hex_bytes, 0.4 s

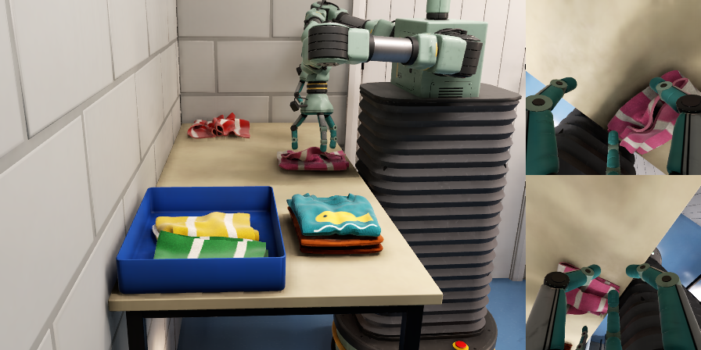R 175 357 1825, 1 100 -2, 100 -1 -1, 43, tips 0 -29 147, 25 15 146, -25 15 146. L 161 410 1520, 2 98 -19, -94 8 33, 116, tips 0 66 147, 57 -33 147, -57 -33 147. Base. Camera 506, 0 31 95, 100 -1 0

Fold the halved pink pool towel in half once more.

83A7E47F980183494BB248008008008008008008008008008067C08397EB7E38B22F3800800800800800800800800800800800800
